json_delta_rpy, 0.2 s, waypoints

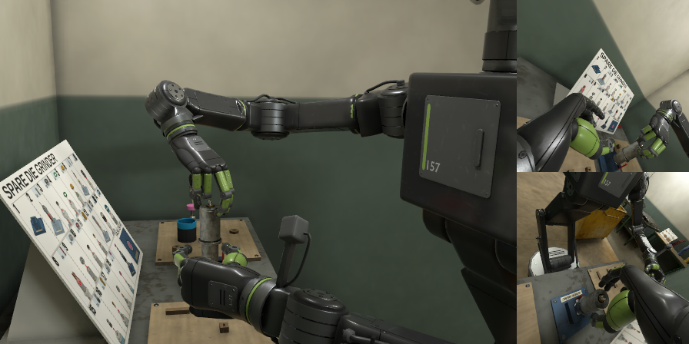R 436 -267 157, -1 0 -100, -49 87 0, 50, tips 15 14 124, 23 79 125, 7 80 125, -10 40 66, -21 40 60. L 499 -25 162, -18 -98 0, -98 18 0, 25, tips 15 -19 124, 15 -74 125, 7 -43 74, -10 -40 66, -21 -39 59. Base. Camera 651 617 415, -33 -92 -20, -94 33 2

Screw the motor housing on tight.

{"right": {"position": {"x": -0.5, "y": -0.8, "z": -0.3}, "rotation": {"roll": -0.3, "pitch": 0.1, "yaw": -0.2}, "grip": 0.43, "thumb": {"thumb_x": 0.0, "thumb_y": 5.0, "thumb_z": 0.0}, "index": {"index_x": 0.0, "index_y": -5.0, "index_z": 0.0}, "middle": {"middle_x": 0.0, "middle_y": -5.0, "middle_z": 0.0}, "ring": {"ring_x": 0.0, "ring_y": 0.3, "ring_z": 0.0}, "little": {"little_x": 0.3, "little_y": 0.0, "little_z": 0.1}}, "left": {"position": {"x": -0.3, "y": -0.5, "z": 0.1}, "grip": 0.25, "thumb": {"thumb_x": -0.1, "thumb_y": 0.7, "thumb_z": 0.0}, "index": {"index_x": 0.1, "index_y": -0.6, "index_z": 0.2}, "middle": {"middle_x": 0.0, "middle_y": 0.0, "middle_z": 0.1}, "ring": {"ring_x": -0.1, "ring_y": 0.1, "ring_z": 0.0}, "little": {"little_x": 0.3, "little_y": 0.0, "little_z": 0.0}}}
